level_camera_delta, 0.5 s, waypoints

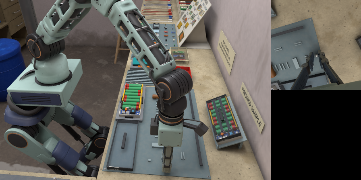R 89 586 461, 1 100 0, -9 0 -100, 18. Camera 1421, 0 57 82, 100 1 0

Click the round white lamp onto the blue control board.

R500500499499500501482
